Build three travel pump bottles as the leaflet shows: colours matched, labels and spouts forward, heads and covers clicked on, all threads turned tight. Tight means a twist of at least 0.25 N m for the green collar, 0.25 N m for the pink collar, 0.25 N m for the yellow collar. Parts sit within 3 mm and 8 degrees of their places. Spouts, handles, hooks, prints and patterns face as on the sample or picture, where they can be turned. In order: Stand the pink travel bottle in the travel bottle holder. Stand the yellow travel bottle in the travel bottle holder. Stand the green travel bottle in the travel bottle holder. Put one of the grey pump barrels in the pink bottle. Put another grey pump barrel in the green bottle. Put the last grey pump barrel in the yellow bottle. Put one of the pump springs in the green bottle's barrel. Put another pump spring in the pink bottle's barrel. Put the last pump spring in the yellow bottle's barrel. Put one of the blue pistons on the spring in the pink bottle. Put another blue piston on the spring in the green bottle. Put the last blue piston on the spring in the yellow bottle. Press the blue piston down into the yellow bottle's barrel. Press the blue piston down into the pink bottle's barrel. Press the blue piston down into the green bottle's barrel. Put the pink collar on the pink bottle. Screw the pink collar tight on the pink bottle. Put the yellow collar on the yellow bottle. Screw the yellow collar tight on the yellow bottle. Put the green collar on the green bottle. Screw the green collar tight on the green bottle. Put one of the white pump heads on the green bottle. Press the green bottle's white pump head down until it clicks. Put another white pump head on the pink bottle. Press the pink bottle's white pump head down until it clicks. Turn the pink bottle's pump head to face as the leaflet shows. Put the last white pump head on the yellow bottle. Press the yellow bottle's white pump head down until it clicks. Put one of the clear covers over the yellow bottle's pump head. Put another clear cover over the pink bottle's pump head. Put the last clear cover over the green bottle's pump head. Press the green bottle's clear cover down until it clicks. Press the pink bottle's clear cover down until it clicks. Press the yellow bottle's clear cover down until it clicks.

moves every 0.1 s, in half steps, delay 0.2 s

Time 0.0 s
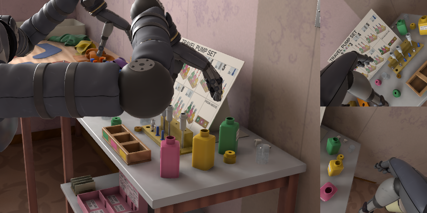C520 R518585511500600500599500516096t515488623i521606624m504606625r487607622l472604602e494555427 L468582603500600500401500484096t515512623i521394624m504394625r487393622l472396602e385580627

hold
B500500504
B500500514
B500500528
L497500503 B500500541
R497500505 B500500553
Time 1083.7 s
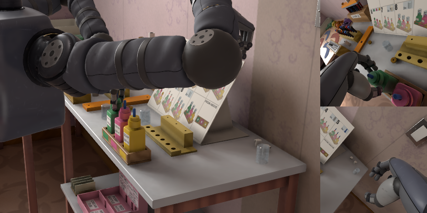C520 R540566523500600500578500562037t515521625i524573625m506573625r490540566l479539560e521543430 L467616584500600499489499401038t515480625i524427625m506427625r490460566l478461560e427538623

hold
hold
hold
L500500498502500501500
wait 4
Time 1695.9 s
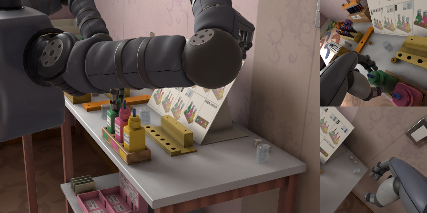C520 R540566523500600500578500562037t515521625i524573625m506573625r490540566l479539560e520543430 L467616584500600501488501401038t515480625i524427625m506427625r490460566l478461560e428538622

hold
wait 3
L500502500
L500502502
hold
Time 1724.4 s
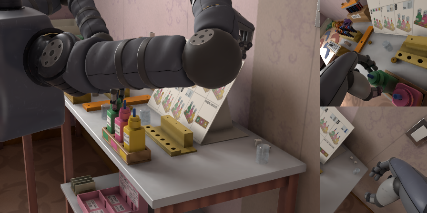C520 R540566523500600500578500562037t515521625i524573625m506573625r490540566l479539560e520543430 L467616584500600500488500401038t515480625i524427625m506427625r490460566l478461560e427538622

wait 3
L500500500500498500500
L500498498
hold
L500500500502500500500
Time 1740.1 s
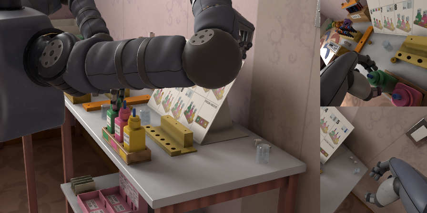C520 R540566523500600500578500562037t515521625i524573625m506573625r490540566l479539560e520543430 L467616584500600500488500401038t515480625i524427625m506427625r490460566l478461560e428537622

L500498500
hold
hold
hold
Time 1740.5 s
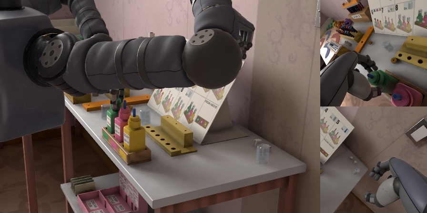C520 R540566523500600500578500562037t515521625i524573625m506573625r490540566l479539560e520543430 L467616584501600500489500401038t515480625i524427625m506427625r490460566l478461560e428537622

hold
hold
L500502500499502502500
hold
L500500500
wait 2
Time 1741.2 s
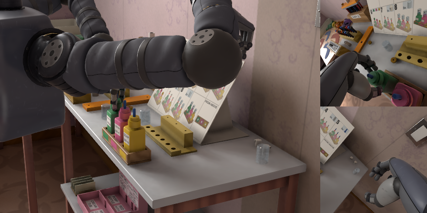C520 R540566523500600500578500562037t515521625i524573625m506573625r490540566l479539560e520543430 L467616584500600500488500401038t515480625i524427625m506427625r490460566l478461560e428537622

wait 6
L498498500502498500500
hold
hold
hold
hold
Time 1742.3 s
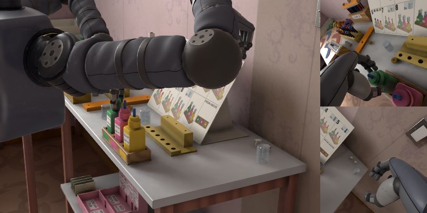C520 R540566523500600500578500562037t515521625i524573625m506573625r490540566l479539560e520543430 L467616584500600501489501401038t515480625i524427625m506427625r490460566l478461560e428537622

hold
L500502500
hold
L500500500498502500500
L500500500
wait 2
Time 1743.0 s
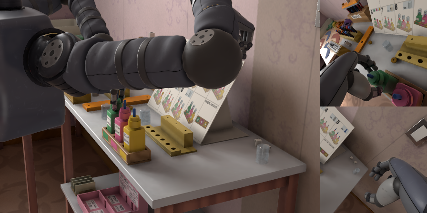C520 R541566523500600500578500562037t515521625i524573625m506573625r490540566l479539560e520543430 L467616584500600500488500401038t515480625i524427625m506427625r490460566l478461560e428537622

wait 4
L500500500500498498500
hold
hold
hold
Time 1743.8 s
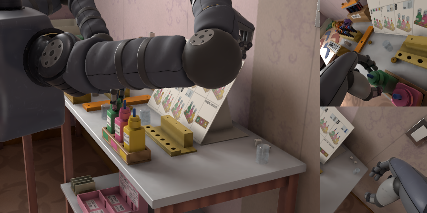C520 R540566523500600500578500562037t515521625i524573625m506573625r490540566l479539560e520543430 L467616584500600500489500401038t515480625i524427625m506427625r490460566l478461560e428537622

hold
L500498500502502501500
hold
hold
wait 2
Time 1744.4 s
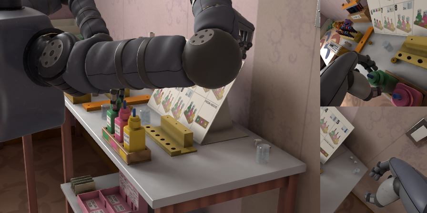C520 R540566523500600500578500562037t515521625i524573625m506573625r490540566l479539560e520543430 L467616584500600501488501401038t515480625i524427625m506427625r490460566l478461560e428537622

hold
hold
L498500500498500500500
hold
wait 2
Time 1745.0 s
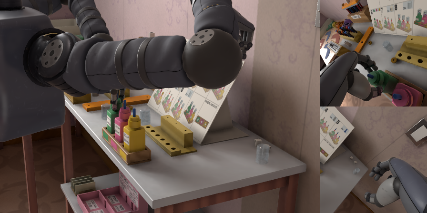C520 R541566523500600500578500562037t515521625i524573625m506573625r490540566l479539560e520543430 L467616584500600500488500401038t515480625i524427625m506427625r490460566l478461560e428537622

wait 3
L500500500
L501500498502498500500
hold
L500500500
hold
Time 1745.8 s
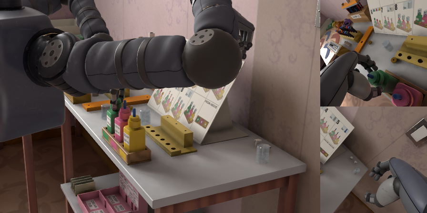C520 R540566523500600500578500562037t515521625i524573625m506573625r490540566l479539560e520543430 L467616584500600500489500401038t515480625i524427625m506427625r490460566l478461560e428537622

hold
hold
hold
L500500500498500499500
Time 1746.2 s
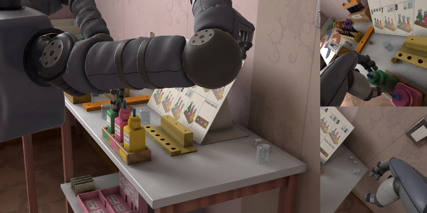C520 R540566523500600500578500562037t515521625i524573625m506573625r490540566l479539560e520543430 L467616584500600501489501401038t515480625i524427625m506427625r490460566l478461560e428537622

L499500502
hold
L498500500500502500500
hold
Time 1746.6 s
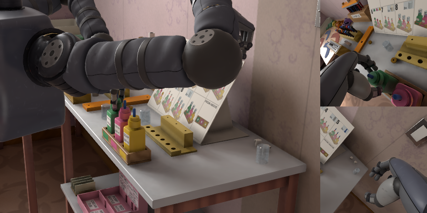C520 R540566523500600500578500562037t515521625i524573625m506573625r490540566l479539560e520543430 L467616584500600500489500401038t515480625i524427625m506427625r490460566l478461560e427537622

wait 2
L500500500
L502500500
hold
L501500498500500502500
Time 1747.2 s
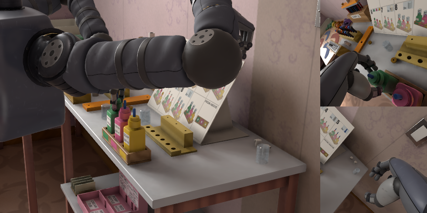C520 R540566523500600500578500562037t515521625i524573625m506573625r490540566l479539560e520543430 L467616584500600500488500401038t515480625i524427625m506427625r490460566l478461560e427537622

hold
hold
hold
hold
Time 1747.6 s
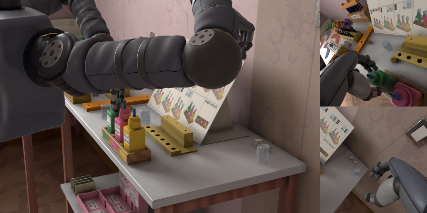C520 R540566523500600500578500562037t515521625i524573625m506573625r490540566l479539560e520543430 L467616584500600500488500401038t515480625i524427625m506427625r490460566l478461560e428537622

hold
L498500500
L499500502500498498500
L499500502
L498500500
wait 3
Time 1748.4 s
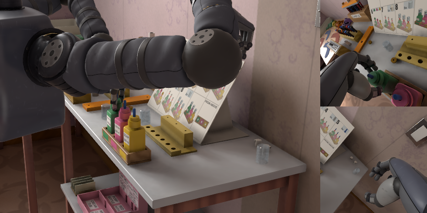C520 R540566523500600500578500562037t515521625i524573625m506573625r490540566l479539560e520543430 L467616584500600500489500401038t515480625i524427625m506427625r490460566l478461560e427538622

hold
L500498500502502501500
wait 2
L500500500
hold
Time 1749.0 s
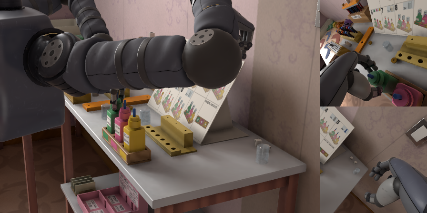C520 R540566523500600500578500562037t515521625i524573625m506573625r490540566l479539560e520543430 L467616584500600501488501401038t515480625i524427625m506427625r490460566l478461560e428537622

L500500500
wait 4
L500500500498500499500
hold
hold
hold
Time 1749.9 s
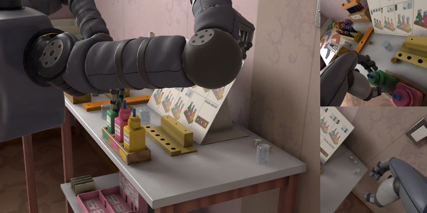C520 R540566523500600500578500562037t515521625i524573625m506573625r490540566l479539560e520543430 L467616584500600500488500401038t515480625i524427625m506427625r490460566l478461560e428537622

hold
hold
L500502500500500502500
hold
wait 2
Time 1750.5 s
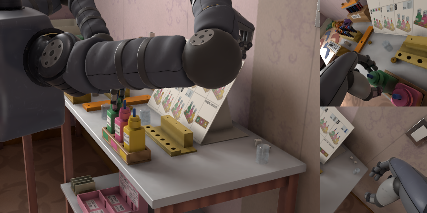C520 R540566523500600500578500562037t515521625i524573625m506573625r490540566l479539560e520543430 L467616584500600500488500401038t515480625i524427625m506427625r490460566l478461560e428538622

hold
hold
L498498500
L498498500501498498500
hold
L500500500500500500500
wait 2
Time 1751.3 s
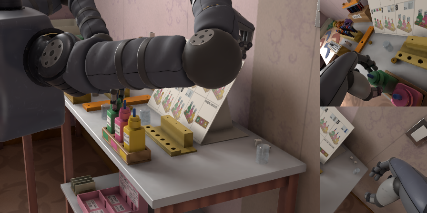C520 R540566523500600500578500562037t515521625i524573625m506573625r490540566l479539560e520543430 L467616584501600500489500401038t515480625i524427625m506427625r490460566l478461560e428538622

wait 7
L500500500500502500500
hold
hold
hold
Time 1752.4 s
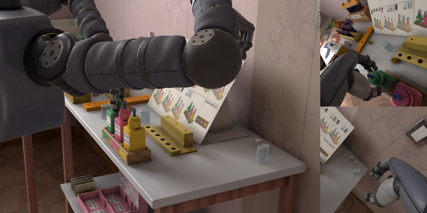C520 R540566523500600500578500562037t515521625i524573625m506573625r490540566l479539560e520543430 L467616584500600500488500401038t515480625i524427625m506427625r490460566l478461560e428538622

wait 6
L498500500499498502500
hold
hold
L500500498
hold
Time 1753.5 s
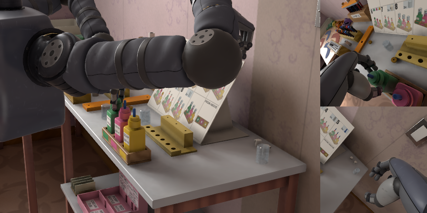C520 R540566523500600500578500562037t515521625i524573625m506573625r490540566l479539560e520543430 L467616584499600499489499401038t515480625i524427625m506427625r490460566l478461560e427538622

L500500500501500498500
L500500500
hold
hold
